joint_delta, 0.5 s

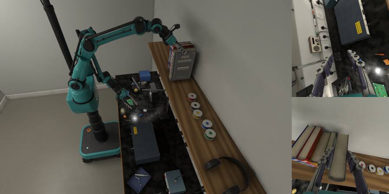R joints 9 29 71 9 42 168, 802 -270 738, 75 0 -67, -1 -100 0, 43. L joints -56 41 159 -22 50 146, 437 -292 275, 60 -37 -71, -77 0 -64, 50. Torso joints 401. Camera 379 -1183 1278, 13 69 -72, 98 -18 0

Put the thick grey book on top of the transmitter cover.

R568306555582516389490 L500500501499500501500
